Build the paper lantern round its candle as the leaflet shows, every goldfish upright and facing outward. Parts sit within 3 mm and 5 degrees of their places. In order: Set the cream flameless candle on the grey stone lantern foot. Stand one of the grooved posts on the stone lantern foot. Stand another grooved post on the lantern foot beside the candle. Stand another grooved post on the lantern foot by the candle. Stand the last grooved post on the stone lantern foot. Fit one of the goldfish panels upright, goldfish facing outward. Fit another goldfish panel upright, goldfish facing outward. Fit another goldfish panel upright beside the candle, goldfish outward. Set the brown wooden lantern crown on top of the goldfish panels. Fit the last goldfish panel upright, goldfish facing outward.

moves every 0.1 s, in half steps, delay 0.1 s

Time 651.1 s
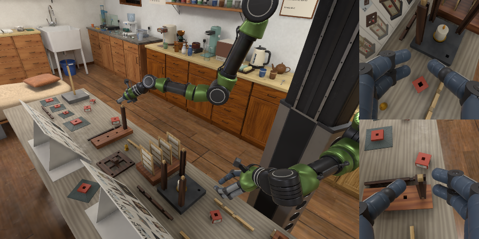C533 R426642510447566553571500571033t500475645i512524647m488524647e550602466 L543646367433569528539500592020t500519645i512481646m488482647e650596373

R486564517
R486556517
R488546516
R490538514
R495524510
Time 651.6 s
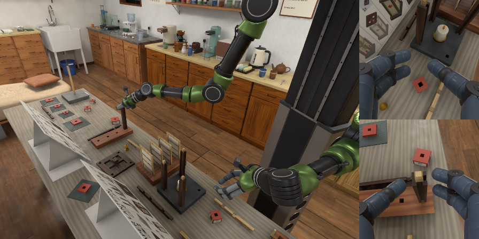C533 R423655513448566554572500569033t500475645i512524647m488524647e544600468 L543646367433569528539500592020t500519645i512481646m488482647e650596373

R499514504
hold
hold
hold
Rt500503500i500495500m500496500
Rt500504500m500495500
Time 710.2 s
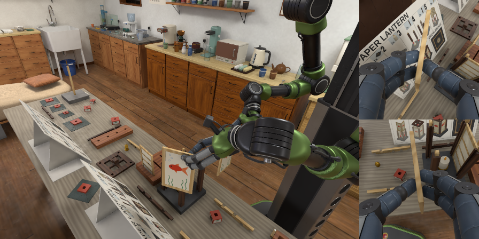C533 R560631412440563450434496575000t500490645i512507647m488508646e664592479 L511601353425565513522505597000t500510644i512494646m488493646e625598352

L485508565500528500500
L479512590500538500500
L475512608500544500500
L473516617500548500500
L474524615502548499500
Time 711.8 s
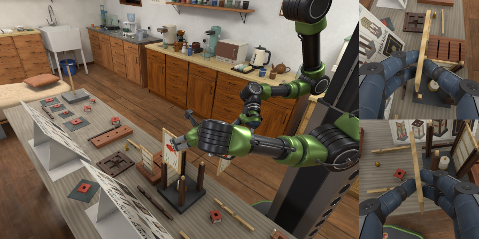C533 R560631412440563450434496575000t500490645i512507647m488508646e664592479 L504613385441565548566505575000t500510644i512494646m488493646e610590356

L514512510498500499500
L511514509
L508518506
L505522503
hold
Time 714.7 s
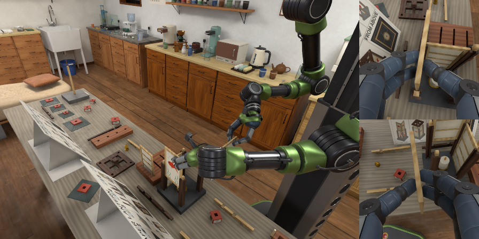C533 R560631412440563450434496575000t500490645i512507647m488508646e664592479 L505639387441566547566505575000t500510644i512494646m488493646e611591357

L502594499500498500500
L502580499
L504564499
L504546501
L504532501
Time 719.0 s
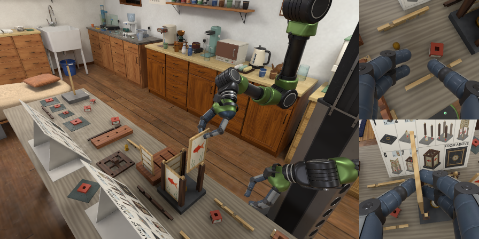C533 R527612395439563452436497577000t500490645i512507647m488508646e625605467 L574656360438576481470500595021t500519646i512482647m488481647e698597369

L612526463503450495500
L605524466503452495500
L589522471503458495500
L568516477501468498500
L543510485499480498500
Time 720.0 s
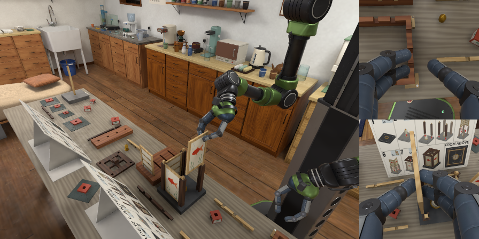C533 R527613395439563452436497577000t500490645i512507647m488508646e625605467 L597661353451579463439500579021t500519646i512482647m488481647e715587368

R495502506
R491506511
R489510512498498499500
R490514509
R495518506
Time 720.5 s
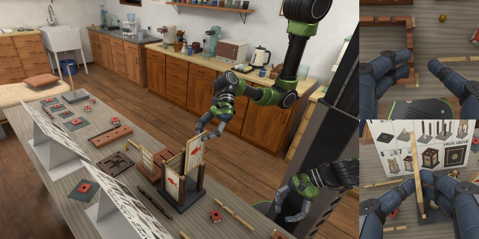C533 R526614396439562451436497577000t500490645i512507647m488508646e625605467 L597661353451579463439500579021t500519646i512482647m488481647e715587368

R499520502500500500500
R501516502
hold
hold
hold
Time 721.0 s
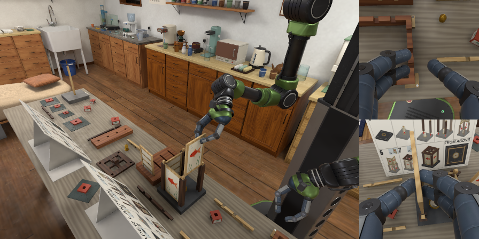C533 R525617397439562451436498577000t500490645i512507647m488508646e625605467 L597661353451579463439500579021t500519646i512482647m488481647e715587368

hold
R501500502
R501502502
R501506502
R502512501
R502516501
R502518499
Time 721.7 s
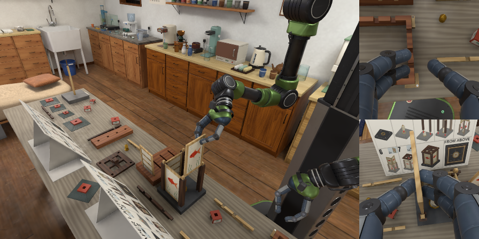C533 R525619397439562451436498577000t500490645i512507647m488508646e626605467 L597661353451579463439500579021t500519646i512482647m488481647e715587368

hold
R500508500
hold
hold
hold
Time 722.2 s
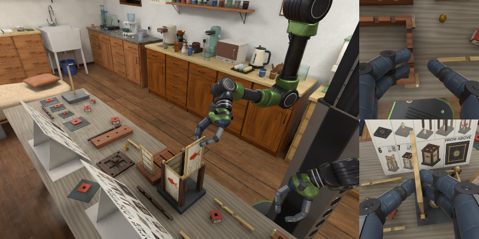C533 R525621397439562451436498577000t500490645i512507647m488508646e626605468 L597661353451579463439500579021t500519646i512482647m488481647e715587368

hold
R501514502
R501530502
R501550502
R500562500500498500500
R502578499
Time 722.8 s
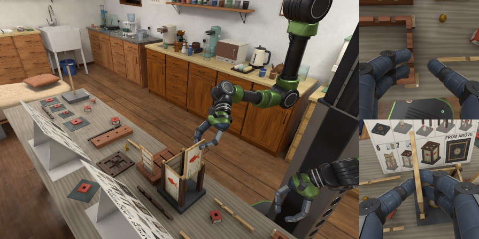C533 R525626397439563451436498577000t500490645i512507647m488508646e627604468 L597661353451579463439500579021t500519646i512482647m488481647e715587368

R502588499
R502594501
R502596501
R502596501
R502594501
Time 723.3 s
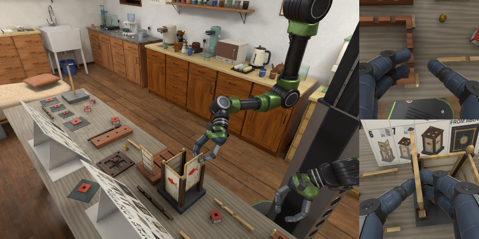C533 R525645397440563451435498576000t500490645i512507647m488508646e628604468 L597661353451579463439500579021t500519646i512482647m488481647e715587368

R501582502
R501566502
R501548502
R502534501
R502520499
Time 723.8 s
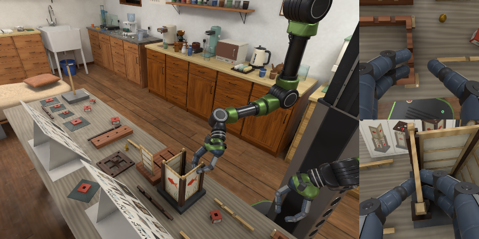C533 R525657397440563451435498576000t500490645i512507647m488508646e626605468 L597661353451579463439500579021t500519646i512482647m488481647e715587368

hold
hold
hold
R501502502t500513495i500487494m500489495 L498494486500494500500
R501498502t500504498i500495498m500496498 L496490468500488500500
R501482502t500499500i500501500m500501500 L494480439500478500500
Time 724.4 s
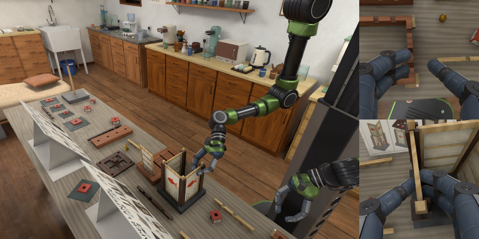C533 R525659397439563451435498576001t500490645i512507647m488508646e626605467 L597661352451579462438500579021t500519646i512482647m488481647e715587370

R501460502t500498500i500502500m500502500 L491474417500470500500
R506430506t500497500i500503500m500503500 L491468402500464500500
R516408510t500501500i500500499m500500499 L491468396500462500500
R541402517501494498500t500496500i500505500m500504500 L493472408500466500500
R564410518506486492500t500488500i500514500m500513500 L496478426499474498500
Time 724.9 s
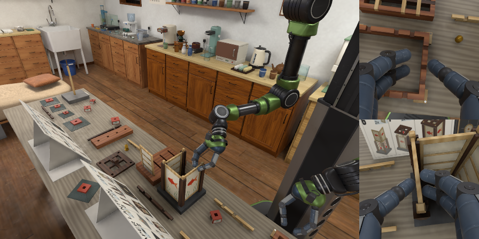C533 R526651398440563451435498576006t500487646i512510647m488510646e628604468 L595656337459579454425499566021t500519646i512482647m488481647e709589381

R585436512510476486500t500484500i500518500m500517501 L499486454499482498500
R594462500516466483500
R598482493519462480500 L501496491498496501500
R595492490519460480500
R582498489518466482500
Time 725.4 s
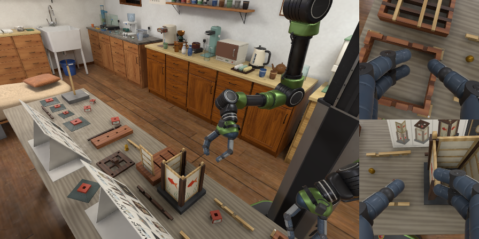C533 R541639399453570447424498565038t500472646i512527647m488526647e634603471 L595654328465579450418500557021t500519646i512482647m488481647e703591385

R564498491515472487500m500501500
R542500493
hold
R508500500501496498500
hold
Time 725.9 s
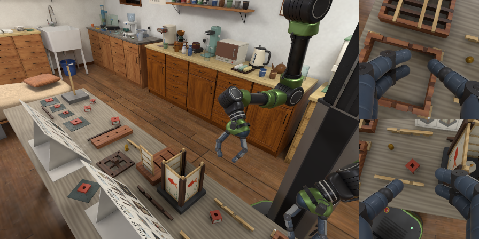C533 R553638397468579447414499551040t500471646i512528647m488528647e634603472 L595654328465579449418500557021t500519646i512482647m488481647e703591385

hold
hold
hold
B500498501
B500494504
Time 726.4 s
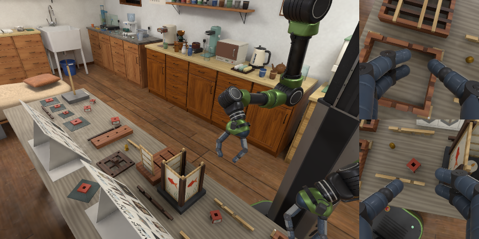C533 R553638397469579447414500551040t500471646i512528647m488528647e633603472 L595654328465579449418500557021t500519646i512482647m488481647e703591385

B501489507
B502484509
B502479511
B502475514
B502471518
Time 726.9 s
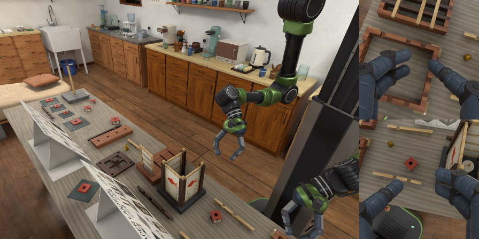C533 R551638401470579446412500548040t500471646i512528647m488528647e629603476 L594654332466579448416500554021t500519646i512482647m488481647e701591392

B503467520
B504462522
R501500502 B504458524
B504454527
B505451529
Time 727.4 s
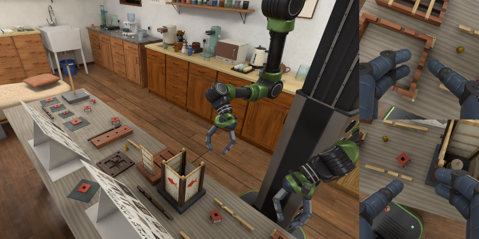C533 R544638409474579444409500541040t500471646i512528647m488528647e617603490 L592654344471579446412500548021t500519646i512482647m488481647e695591411

B506447532
B506444534
B506441535
B506438536
B507435538
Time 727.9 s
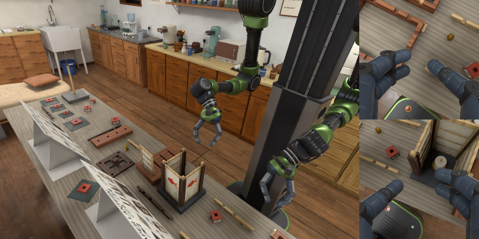C533 R532638420481579441405500530040t500471646i512528647m488528647e596603509 L588654362477579443407500537021t500519646i512482647m488481647e682591439

B507433540
B508431541
B508429542
B508427543
B508426544
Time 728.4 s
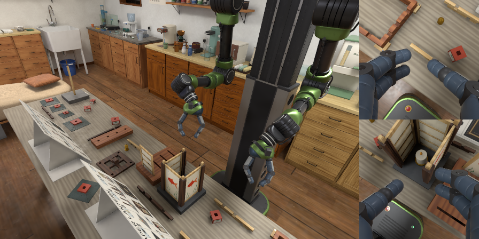C533 R514638434491579439401500515040t500471646i512528647m488528647e560603533 L578654385487579440402500522021t500519646i512482647m488481647e657591479

B509425544
B509424545
B509423545
B509423545
B509424545
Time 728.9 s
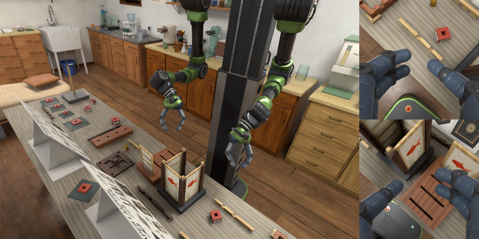C533 R495638444500579438400500500040t500471646i512528647m488528647e530603546 L566653404495579438400500507021t500519646i512482647m488481647e634591505

B508425545
B508425545
B508426544
B509427543
B508428542
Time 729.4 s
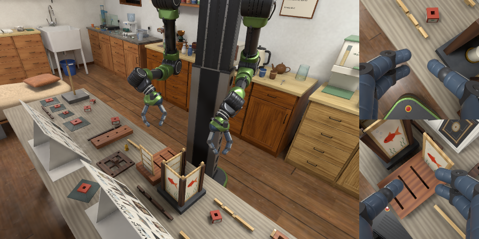C533 R474638451510579439401500485040t500471646i512528647m488528647e492603558 L550653423505579438400500491021t500519646i512482647m488481647e601591534

B508430541
B507433540
B507435538
B507437537
B506440535
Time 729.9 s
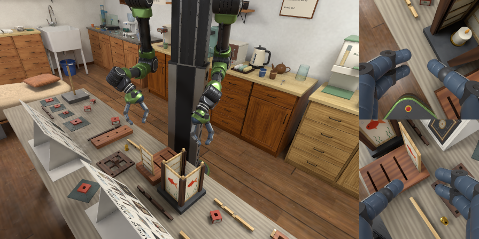C533 R453638454518579441404500471040t500471646i512528647m488528647e456603563 L532653438514579440403500477021t500519646i512482647m488481647e567591555

B506444534
B505447532
B505450530
B505454527
B504458525
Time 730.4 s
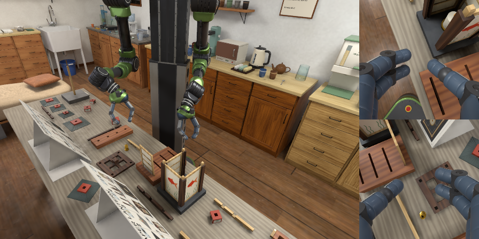C533 R437638455525579444408500460040t500471646i512528647m488528647e426603563 L518653448521579442406500466021t500519646i512482647m488481647e537591568

B504462522
B503465520
B503470518
B502474515
B502479512
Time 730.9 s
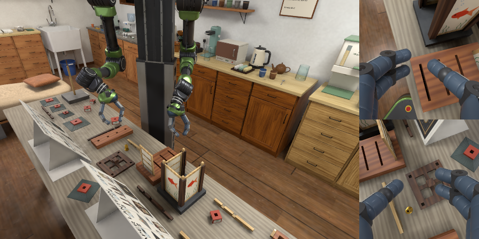C533 R426639454529579446412500453040t500471646i512528647m488528647e406603561 L507653453525579444409500459021t500519646i512482647m488481647e517591575

B501484510
B501489507
B500493504
hold
hold
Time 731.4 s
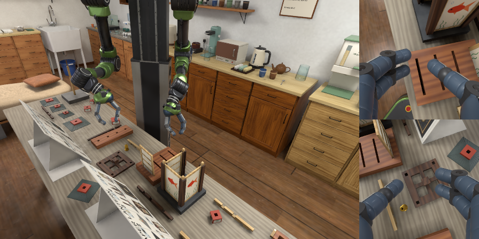C533 R422639454531579446413500451040t500471646i512528647m488528647e398603560 L503654455527579444410500457021t500519646i512482647m488481647e508591578

hold
hold
hold
hold
R497516497500496500500
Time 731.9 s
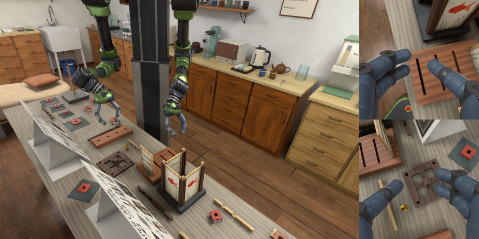C533 R423638454530579446413500451040t500471646i512528647m488528647e398603560 L504654455526579444410500457021t500519646i512482647m488481647e508591578

R496534493502490501500
R493562485503482503500
R491584478504474505500
R488604474506470506500
R487614472507466508500
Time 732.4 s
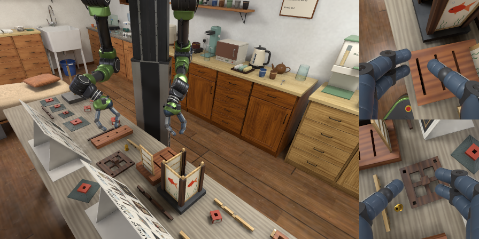C533 R422648452534580451418499443040t500471646i512528647m488528647e398604556 L504654455526579444410500457021t500519646i512482647m488481647e508591578

R489618476507468508500
R490612480504470507500
R494596487504478505500
R496572493503486503500
R498544499501492504500
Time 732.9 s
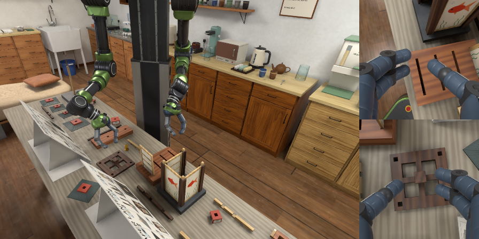C533 R420670447539583461431498428040t500471646i512528647m488528647e397605541 L504654455527579444410500457021t500519646i512482647m488481647e508591578

R499522502
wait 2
R501500502
hold
R502502499
R503516497
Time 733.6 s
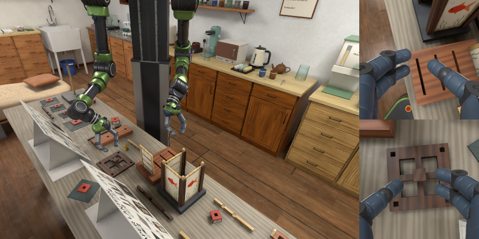C533 R420674447539584462433498426040t500471646i512528647m488528647e396605538 L504654455527579444410500457021t500519646i512482647m488481647e508591578

R506534494
R510554491
R514568490
R515568489
R514562490
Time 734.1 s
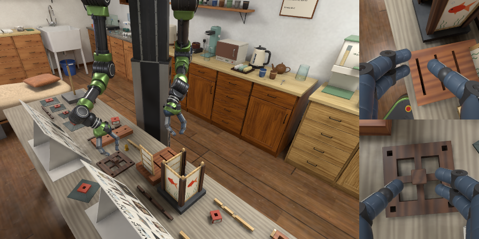C533 R421681446539584462433498426040t500471646i512528647m488528647e396604534 L504654455527579444410500457021t500519646i512482647m488481647e508591578

R512552490
R510544493
R507530496
R504516499
hold
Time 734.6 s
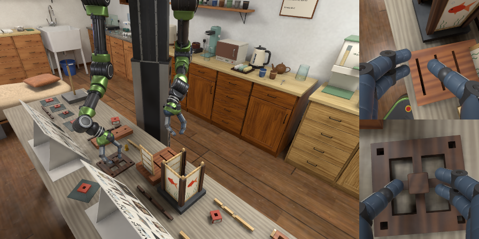C533 R423692444539584462433498426040t500471646i512528647m488528647e396604527 L504654455527579444410500457021t500519646i512482647m488481647e508591578

hold
hold
Rt500506500i500495500m500495500
hold
Ri500495500m500495500
Rt500506500i500495500m500495500
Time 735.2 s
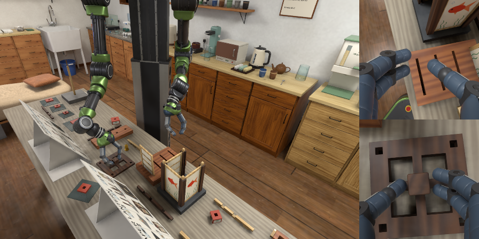C533 R424693444539584462433498426031t500476646i512524647m488524647e396603527 L504654455527579444410500457021t500519646i512482647m488481647e508591578

Rt500506500i500495500m500495500
Rt500506500i500495500m500495500
Rt500500499i500495500m500499500
Rt500506498i500496499m500496499
Rt500512495i500492497m500491497
Rt500517494i500490496m500488496
